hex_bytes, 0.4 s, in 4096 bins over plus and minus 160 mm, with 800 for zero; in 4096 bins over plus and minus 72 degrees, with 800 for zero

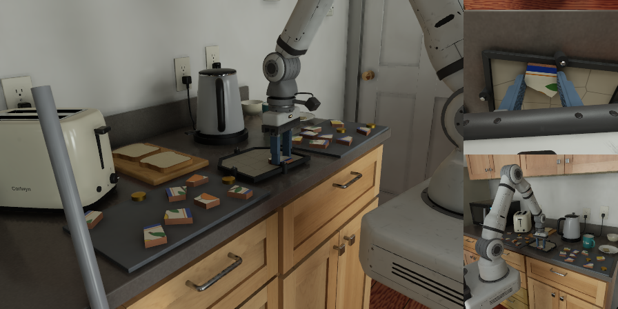R 113 321 929, 0 100 0, -59 0 -81, 45. Base. Camera 351, -1 32 95, 100 4 0

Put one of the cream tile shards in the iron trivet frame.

7FE800806807801800751800800800
